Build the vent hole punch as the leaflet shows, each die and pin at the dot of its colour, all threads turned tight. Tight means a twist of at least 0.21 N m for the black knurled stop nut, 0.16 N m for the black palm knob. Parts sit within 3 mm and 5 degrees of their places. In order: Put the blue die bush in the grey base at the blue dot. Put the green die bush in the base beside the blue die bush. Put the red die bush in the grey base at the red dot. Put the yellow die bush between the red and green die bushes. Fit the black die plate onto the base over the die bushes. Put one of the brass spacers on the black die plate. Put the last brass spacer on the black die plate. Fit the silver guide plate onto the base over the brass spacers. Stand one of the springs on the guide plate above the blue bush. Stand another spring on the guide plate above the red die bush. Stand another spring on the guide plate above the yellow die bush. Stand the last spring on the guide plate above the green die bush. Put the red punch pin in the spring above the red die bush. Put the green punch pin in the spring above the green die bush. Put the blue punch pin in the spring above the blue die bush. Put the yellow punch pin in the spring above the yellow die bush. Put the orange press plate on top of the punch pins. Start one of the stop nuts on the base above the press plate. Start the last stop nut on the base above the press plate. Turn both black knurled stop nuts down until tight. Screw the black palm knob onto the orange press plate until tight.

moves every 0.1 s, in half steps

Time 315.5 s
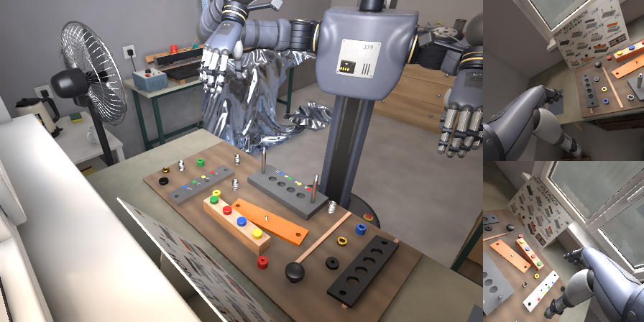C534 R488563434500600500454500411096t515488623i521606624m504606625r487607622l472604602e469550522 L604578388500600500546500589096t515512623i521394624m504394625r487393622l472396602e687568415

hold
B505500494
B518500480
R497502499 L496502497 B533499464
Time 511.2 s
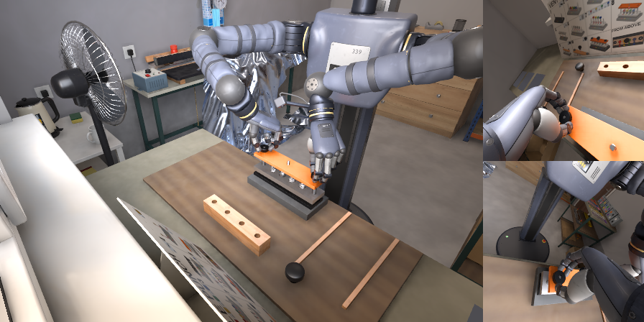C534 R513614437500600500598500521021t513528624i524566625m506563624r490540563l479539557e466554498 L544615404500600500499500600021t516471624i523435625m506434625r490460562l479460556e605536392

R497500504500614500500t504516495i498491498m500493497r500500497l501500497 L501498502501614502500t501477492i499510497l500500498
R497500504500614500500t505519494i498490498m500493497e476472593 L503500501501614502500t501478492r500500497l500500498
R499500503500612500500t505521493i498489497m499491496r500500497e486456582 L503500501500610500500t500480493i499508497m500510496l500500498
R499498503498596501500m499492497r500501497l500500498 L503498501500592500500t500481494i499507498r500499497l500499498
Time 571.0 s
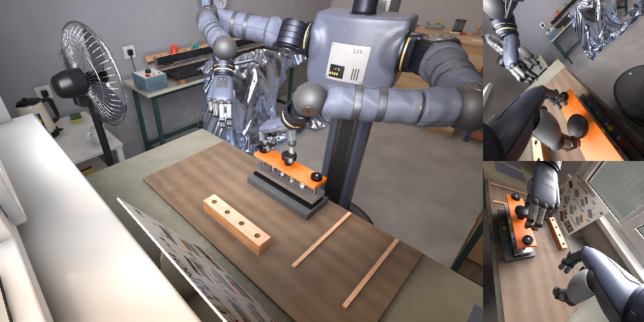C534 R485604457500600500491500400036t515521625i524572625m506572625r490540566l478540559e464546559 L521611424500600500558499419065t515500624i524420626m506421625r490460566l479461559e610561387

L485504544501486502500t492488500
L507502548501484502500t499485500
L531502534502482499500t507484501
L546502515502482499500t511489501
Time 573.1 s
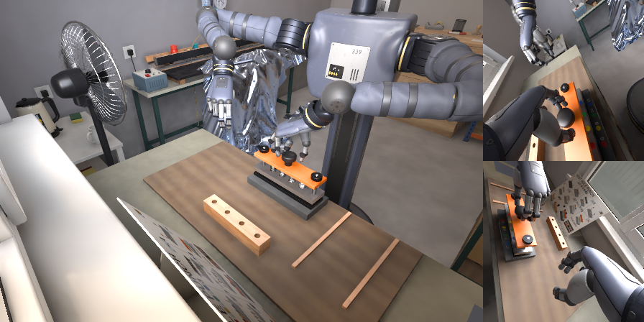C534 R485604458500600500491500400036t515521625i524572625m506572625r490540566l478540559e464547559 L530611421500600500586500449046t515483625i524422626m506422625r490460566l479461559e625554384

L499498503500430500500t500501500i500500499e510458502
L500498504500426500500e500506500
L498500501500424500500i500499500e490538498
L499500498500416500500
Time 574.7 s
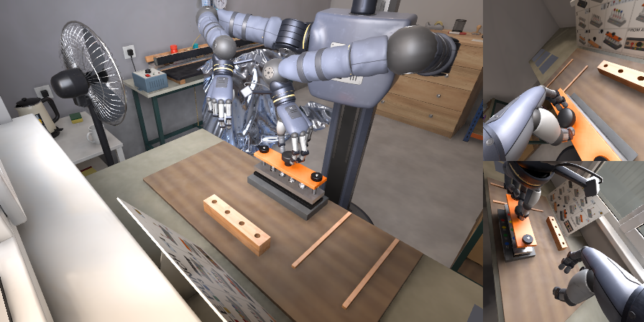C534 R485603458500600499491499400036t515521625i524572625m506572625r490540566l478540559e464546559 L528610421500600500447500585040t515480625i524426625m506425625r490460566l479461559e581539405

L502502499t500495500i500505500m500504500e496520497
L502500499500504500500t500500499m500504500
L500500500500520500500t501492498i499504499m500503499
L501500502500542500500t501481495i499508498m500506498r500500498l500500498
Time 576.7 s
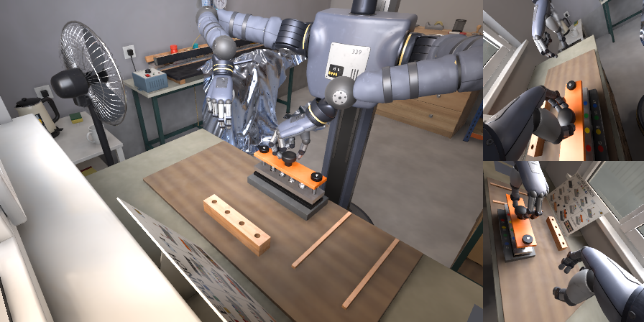C534 R485603458500600499491499400036t515521625i524572625m506572625r490540566l478540559e464546559 L529610421500600499592500460032t519476624i524429625m505428625r490458556l478458551e624541386

L502502499503568501500e494608488
L500502496500558500500t491488497i500506499
L497502495500548500500t489489497
L497502495500544500500t488490497
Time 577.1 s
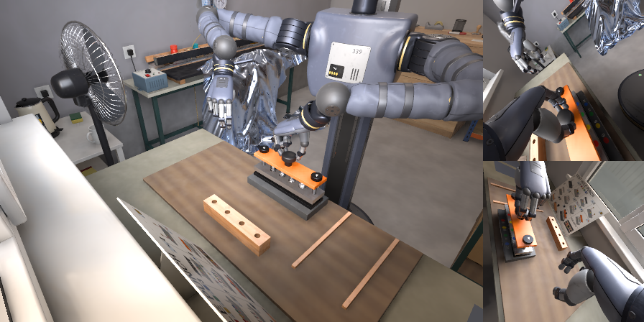C534 R485603458500600499491499400036t515521625i524572625m506572625r490540566l478540559e464546559 L530610422500600500568500427029t522474624i524431625m505428625r490457556l478458551e621556385

L496502493500542500500t488491497i499503499m501506498
L494502492499540498500t489493498m501505499
L492502493497540499500t489495498i500501500m501505499
L492500493498542501500m501506498
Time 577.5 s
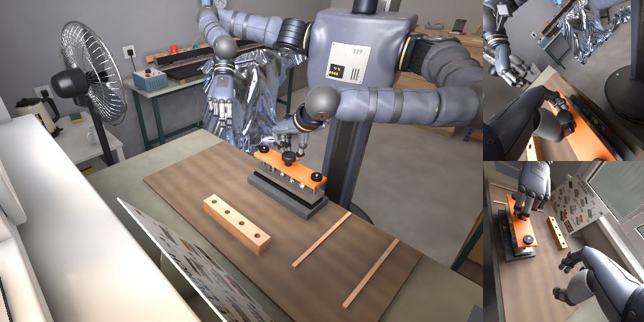C534 R485603458500600499491499400036t515521625i524572625m506572625r490540566l478540559e464546559 L530611422500600501544500410027t524472624i523432625m506428625r490457556l478458551e615560386

L492500493498542501500
L490500494498540501500e461500511
L489500492498540501500i499501500m500504500e459492512
L487500493498542501500t486499500i499500500
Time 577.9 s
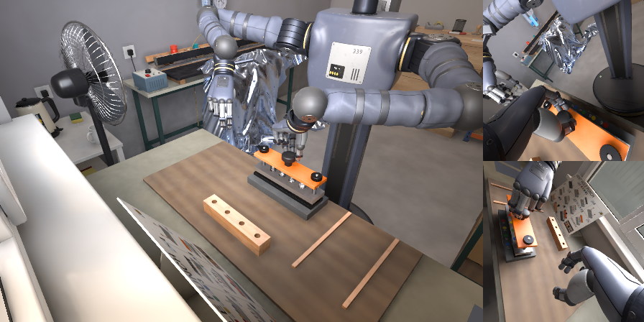C534 R485603458500600499491499400036t515521625i524572625m506572625r490540566l478540559e464546559 L531611422500600501516501401023t526469622i524433625m506429624r490457556l478458551e608561388

L488500495498542501500
L487498496500540500500t489502501i500499500m500502499
L487500498499538498500t490502500r500500501l500500501
L488500499497524499500t489504501i500499500m500501499r500501502l501501502
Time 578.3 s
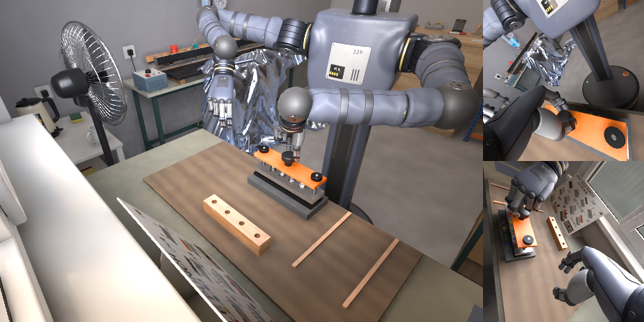C534 R485603458500600499491499400036t515521625i524572625m506572625r490540566l478540559e464547559 L531611421500600501487501401023t528468623i523432625m506428625r490457556l478458551e601562391

L488500499t487505501i500499500r500501503
Lt487503501i500501500m500503500l501501502
Lt487501501i500502500m500504500
Lt490500501
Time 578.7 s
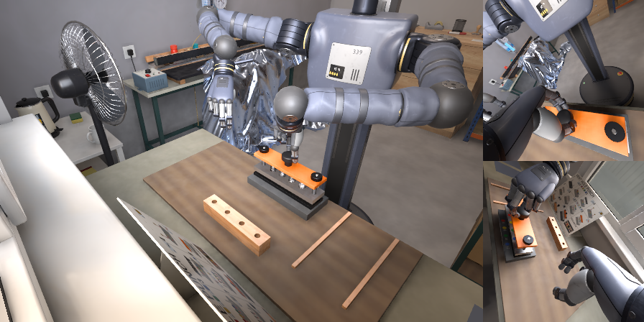C534 R485603458500600499491500400036t515521625i524572625m506572625r490540566l478540559e464547559 L530611421500600501483501401027t525472623i523432625m506428625r490458559l479459553e599562391

L492500502498498501500t493502500i500499500m500502499r500500502l500500502
L492502502498494501500t492508501i500494500m500497500r500501505l501502503
L491502500500482500500t491512501i500491500m500494500r500500504l501502504
L493502499500472500500t491511500i500492500r500499503
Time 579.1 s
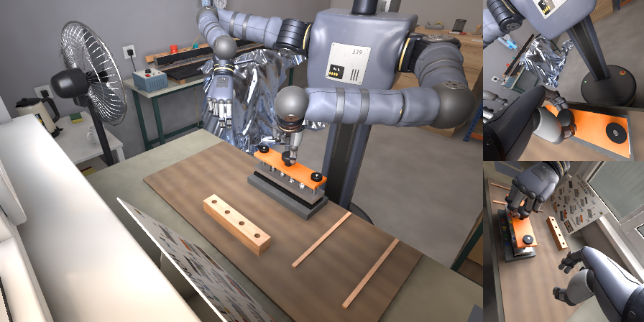C534 R485603458500600500491500400036t515521625i524572625m506572625r490540566l478540559e464547559 L529611421500600500489500401038t520479625i523427625m507425625r490459563l479461556e600562391

L498500501500464500500t493507500r500500502l500500502e528496488
L503498501500462500500t497502500l500500502
L503498501500458500500t499500500
L500502500500456500500t501499500r500501501l500500501e538494487
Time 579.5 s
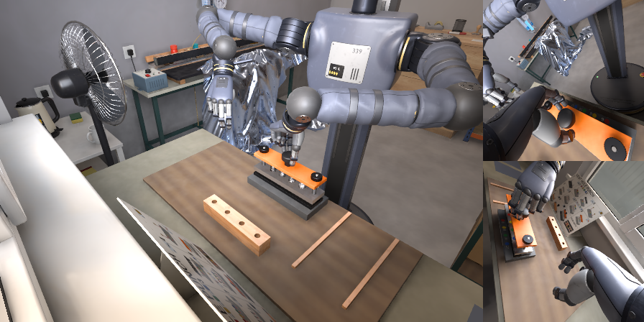C534 R485603458500600499491500400036t515521625i524572625m506572625r490540566l478540559e464546559 L529611421500600500517500401048t514485625i523422625m507422626r490459565l479461559e607561388

L500500500500458500500
L500498500500464500500r500501501
L500498500500478500500
hold
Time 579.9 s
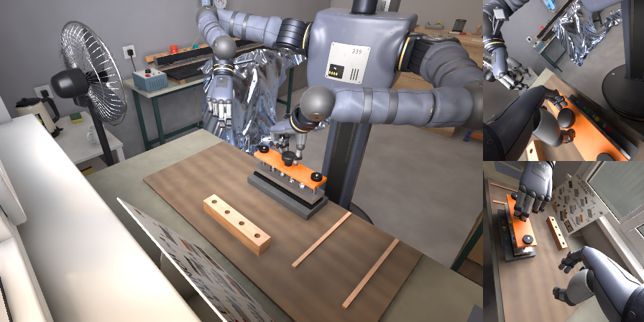C534 R485603458500600499491500400036t515521625i524572625m506572625r490540566l478540559e464546559 L529611421500600500541500409047t515485624i523422625m507422626r490460566l479461559e614560386

L500500500
Lt500495500i500505500m500505500
Lt500489500i500510500
Lt500495500i500505500m500506500
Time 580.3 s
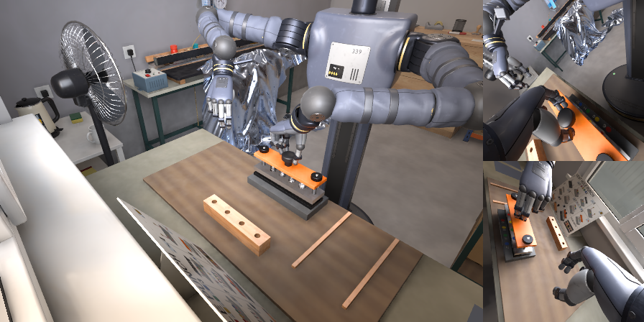C534 R485603458500600499491500400036t515521625i524572625m506572625r490540566l478540559e464546559 L529611421500600500542500409039t515481625i524427625m506426626r490460566l479461559e614560386

Lt500496500i500505500m500506500
Lt500499500i500501500m500501500
Lt501486497i499507499m500506498r500500499l500500499
Lt502474493i499512497m499511496r500500497l500500497
Lt503470490i498515496m499513495l501500497
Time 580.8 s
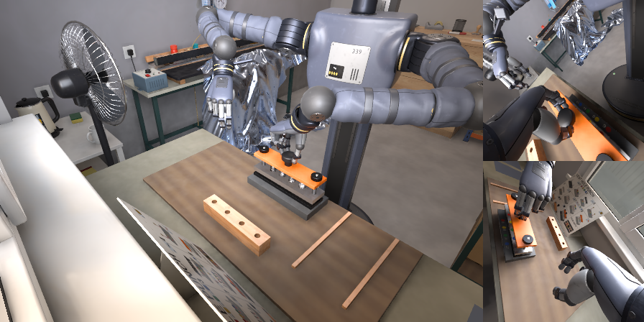C534 R485603458500600500491500400036t515521625i524572625m506572625r490540566l478540559e464546559 L529611421500600500541500409033t515477624i524429625m506428625r490460564l479461558e614560386

L500500500500504500500t503473491i499514496r500500497
L500500500500518500500t502474492m500514496r500500497l501499497
L500500500500532500500t502475493m500513496
L500500500500540500500t500476493i498513497m500512496r500500497
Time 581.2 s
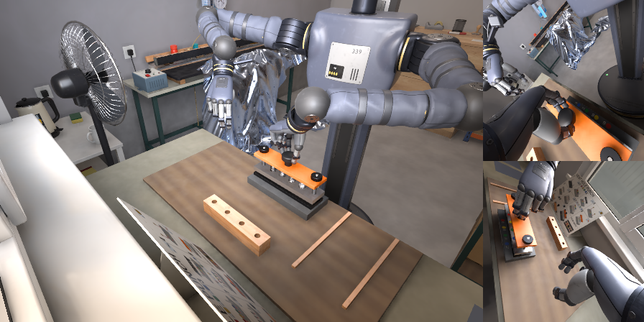C534 R485604458500600500491500400036t515521625i524572625m506572625r490540566l478540559e464546559 L529611421500600501527501404032t519477624i524429625m506429625r491460561l479460554e611561387

L503500501500542500500t498477493m500510496r500500497l500500498e465500511
L503500501500542500500t495479494i499512497m500509497l500500498
L504500500500542500500t492480494m501507497r499499498
L504500500500542500500t490480495m501507498r499499498l500499499
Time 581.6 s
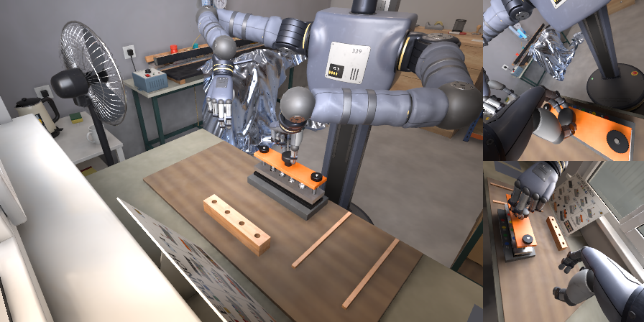C534 R485603458500600499491500400036t515521625i524572625m506572625r490540566l478540559e464546559 L529611421500600501498501400031t522476624i524430625m505430625r490459558l479460552e603561390

L503500501499538498500t488481495l500499499
L498500501500524500500i499510498m501509498r500499499
Lt487481494l500499499
L498502501498504501500t486482494i499508498r500498499
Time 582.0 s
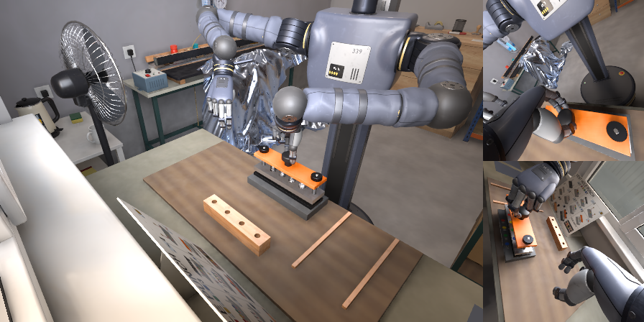C534 R485603458500600500491500400036t515521625i524572625m506572625r490540566l478540559e464546559 L530610421500600501484501401030t523475624i524431625m505429625r490459557l478459551e599562391

Lt486483494m502508497
Lt486484495
Lt492489497i500504499m501506498
Lt498497500i500501500m499502500
Lt500501500i500499500m499499500r500501500
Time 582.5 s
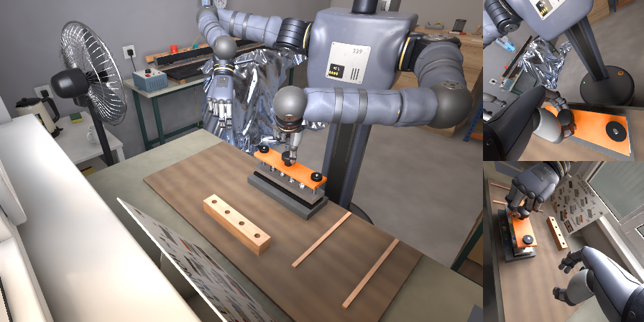C534 R485603458500600499491500400036t515521625i524572625m506572625r490540566l478540559e464546559 L530611421500600500484500401030t522476624i524432625m506429625r490457556l478458551e599562391

L496500500t500502500i500497500m499498500
Lt499503500i500496500m500497500
Lt498505500i500495500m500496500r500500501l500500501
Lt495507500i500494500m500495500r500500503
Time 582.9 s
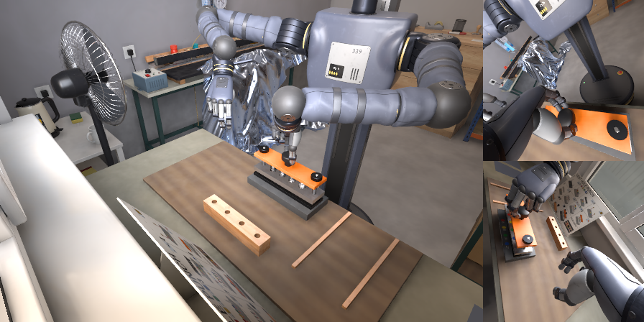C534 R485604458500600500491500400036t515521625i524572625m506572625r490540566l478540559e464546559 L529611421500600500483500401038t523479624i524427625m505426625r490458556l478458551e599562392

Lt494506500m501497500r500501503l501502505
Lt494503500m501498500r500501507l500501503
Ll501503504
L500496500l500501504
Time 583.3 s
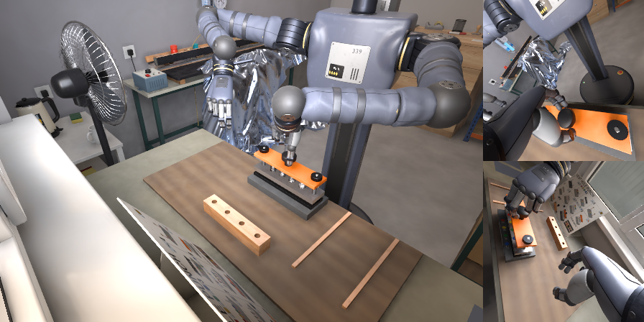C534 R485603458500600499491500400036t515521625i524572625m506572625r490540566l478540559e464546559 L529611421500600500483500401047t516484624i524423625m506422625r490459563l478460555e599562392

L500478500r500500502l501501504e497482499
L502458499500496500500r500500502e501472497
L512450496500486500500e524472490
L522452491500474500500
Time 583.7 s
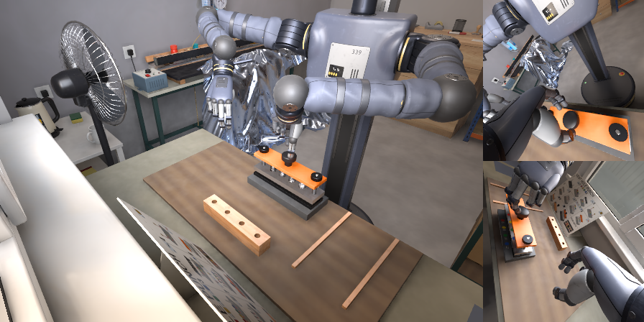C534 R485603458500600499491499400036t515521625i524572625m506572625r490540566l478540559e464546559 L530603421500600500487500401047t516484624i524423625m506422625r490459566l479461559e601557391

L537460481500466500500
L547464473502462499500
L555464471502462499500
L556466473500462500500e590482483
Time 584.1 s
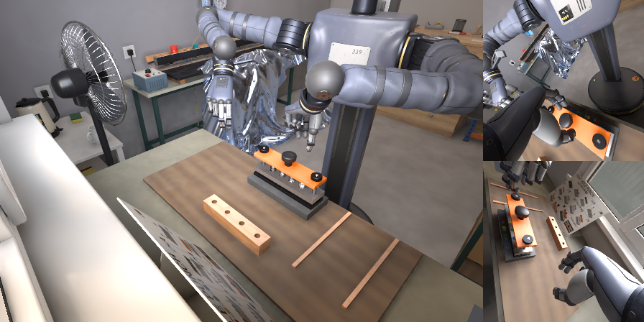C534 R485603458500600500491500400036t515521625i524572625m506572625r490540566l478540559e464546559 L539595416500600500514500401047t516484624i524423625m506422625r490459566l479461559e616554386

L556466473500462500500e591476489
L555466471500460500500
L555466471500460500500
L551466473500464500500
